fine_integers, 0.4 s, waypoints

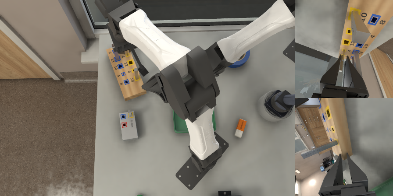R 363 250 35, 35 74 -58, -25 -52 -82, 17. L 490 212 72, 32 -16 -93, 43 90 0, 16. Camera 161 441 812, 21 -20 -96, -72 -69 -1
36284,24993,3492,-21431,4857,-2527,1660,48974,21249,7200,6123,27160,-1173,1642

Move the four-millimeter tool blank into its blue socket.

36277,24983,3491,-21438,4857,-2527,1599,49190,21162,6735,6128,27109,-1163,1643
